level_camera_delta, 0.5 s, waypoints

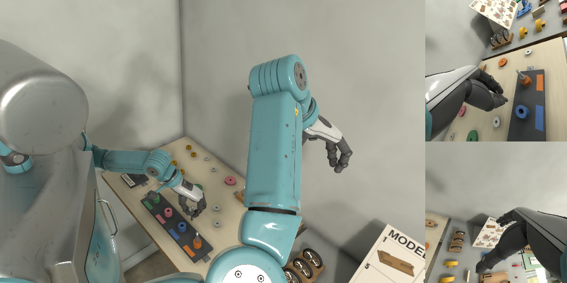R 201 375 440, 0 100 0, 98 0 22, 96, tips 15 -12 123, 21 106 124, 4 106 125. L -47 783 669, 1 100 0, -100 1 7, 8, tips 15 -36 124, 24 -58 125, 6 -60 125. Base. Camera 1670, 2 59 81, 100 -3 0

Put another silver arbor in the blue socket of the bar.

R500500500 L464511489500500501492t501491497i499503499m500505498 B500500500
